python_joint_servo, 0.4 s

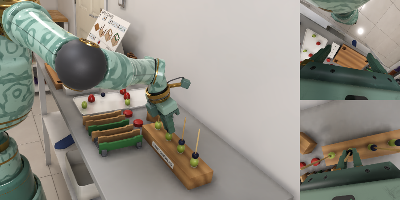R joints 108 103 -123 119 79 -67 -117, 354 -522 88, 35 -14 -93, -34 -94 1, 17. L joints 123 41 -92 144 146 -100 131, 255 138 282, 0 0 -100, 0 100 0, 110. Torso joints 365. Base. Camera -282 -969 548, 69 58 -43, 67 -74 8
right.servo_j([1.885, 1.804, -2.143, 2.072, 1.372, -1.169, -2.039])
right.gripper.move(0.017)
left.servo_j([2.151, 0.720, -1.607, 2.505, 2.554, -1.749, 2.291])
left.gripper.move(0.110)
torso.move(0.365)
base.move(0.000, 0.000, 0.000)

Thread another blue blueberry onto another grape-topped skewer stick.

right.servo_j([1.883, 1.805, -2.144, 2.070, 1.372, -1.161, -2.053])
right.gripper.move(0.030)
